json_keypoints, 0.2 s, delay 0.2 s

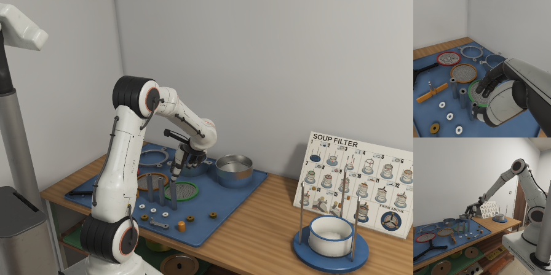R 555 334 167, -29 31 -91, 75 66 -1, 32, tips 21 39 177, 33 93 178, 9 93 178, -14 57 94, -30 56 85. Base. Camera -415 -874 1036, 62 66 -42, 71 -70 -4
{"arm": {"points": [589.4, 296.6, 276.2, 535.6, 316.8, 167.7, 574.9, 351.5, 167.3], "thumb": [21.0, 39.5, 176.8], "index": [33.4, 93.3, 178.1], "middle": [9.0, 93.2, 178.3], "ring": [-14.0, 56.7, 93.7], "little": [-30.1, 55.6, 84.6]}, "base": [0.0, 0.0, 0.000]}

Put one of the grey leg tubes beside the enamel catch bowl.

{"arm": {"points": [584.1, 303.6, 241.3, 530.3, 323.8, 132.8, 569.6, 358.5, 132.4], "thumb": [21.1, 39.4, 176.8], "ring": [-14.1, 57.3, 93.3], "little": [-30.2, 55.7, 84.3]}, "base": [-0.2, -0.1, 0.000]}
